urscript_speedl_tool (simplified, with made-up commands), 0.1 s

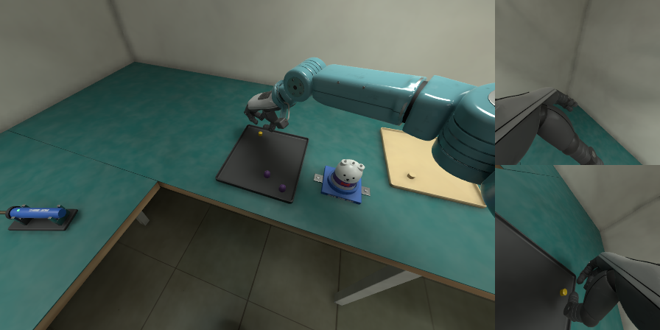R 42 373 488, 8 98 21, -79 -6 61, 10, tips 18 29 107, 18 65 108, 6 44 74. L -112 -25 329, 52 56 64, 76 4 -65, 96, tips 15 12 123, 21 -106 124, 4 -106 125. Base. Camera 407, 0 75 66, 100 0 0

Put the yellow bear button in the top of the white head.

right: speedl(in_tool([0.002, 0.010, 0.044, -0.06, 0.06, -0.39]), a=5)
right: rq_move(226)
right: set_thumb([0.000, 0.000, 0.000])
right: set_index([0.000, 0.000, 0.000])
right: set_middle([0.000, 0.000, 0.000])
left: speedl(in_tool([0.000, 0.000, 0.000, 0.00, 0.00, 0.00]), a=5)
left: rq_move(0)
left: set_thumb([0.000, 0.000, 0.000])
left: set_index([0.000, 0.000, 0.000])
left: set_middle([0.000, 0.000, 0.000])
set_base([0.000, 0.000, 0.00])
